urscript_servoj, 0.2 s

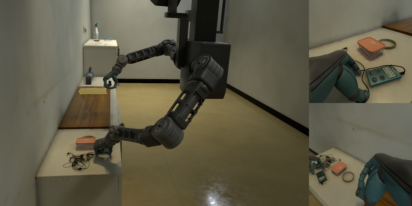R joints 39 97 -53 111 123 -40 -11, 452 -385 275, -12 42 -90, 96 29 0, 0, tips 17 40 105, 20 50 106, 7 44 64, -10 43 57. L joints 40 31 -78 90 31 -32 65, 491 -15 18, -13 -45 -88, -96 26 1, 29, tips 15 -16 124, 15 -78 126, 6 -44 74, -10 -40 66. Torso joints 56. Base. Camera 452 1412 715, -15 -95 -28, -99 15 4
servoj([0.6739, 1.6898, -0.9288, 1.9377, 2.1535, -0.6969, -0.1972]) # right
rq_move(255) # right
set_thumb([0.017, 0.040, 0.105]) # right
set_index([0.020, 0.050, 0.106]) # right
set_middle([0.007, 0.044, 0.064]) # right
set_ring([-0.010, 0.043, 0.057]) # right
servoj([0.6928, 0.5459, -1.3591, 1.5730, 0.5399, -0.5646, 1.1274]) # left
rq_move(177) # left
set_thumb([0.015, -0.016, 0.124]) # left
set_index([0.015, -0.078, 0.126]) # left
set_middle([0.006, -0.044, 0.074]) # left
set_ring([-0.010, -0.040, 0.066]) # left
set_torso([0.056])
set_base([0.000, 0.000, 0.0000])

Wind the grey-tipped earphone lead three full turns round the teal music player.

servoj([0.6737, 1.6916, -0.9300, 1.9384, 2.1558, -0.6959, -0.1995]) # right
set_thumb([0.017, 0.039, 0.105]) # right
set_index([0.020, 0.052, 0.107]) # right
set_middle([0.007, 0.045, 0.062]) # right
set_ring([-0.010, 0.044, 0.055]) # right
servoj([0.7228, 0.5368, -1.3848, 1.5516, 0.5986, -0.5428, 1.0779]) # left
rq_move(164) # left
set_thumb([0.014, -0.012, 0.125]) # left
set_index([0.015, -0.081, 0.126]) # left
